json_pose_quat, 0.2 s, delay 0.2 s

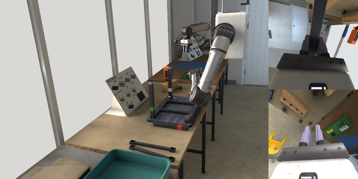R 330 -400 345, 0 0 -100, 72 -70 0, 16. L 192 -83 198, -11 -90 -43, 99 -12 0, 24. Base. Camera 63 1776 754, 32 -89 -32, -95 -31 -8
{"right": {"position": [0.330, -0.400, 0.345], "rotation": [0.001, 0.921, 0.389, 0.001], "gripper": 0.016}, "left": {"position": [0.192, -0.083, 0.198], "rotation": [0.354, 0.634, 0.560, -0.399], "gripper": 0.024}, "base": [0.000, 0.000, 0.000]}

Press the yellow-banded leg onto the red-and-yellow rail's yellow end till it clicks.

{"left": {"position": [0.193, -0.082, 0.200], "rotation": [0.351, 0.635, 0.563, -0.396], "gripper": 0.000}}
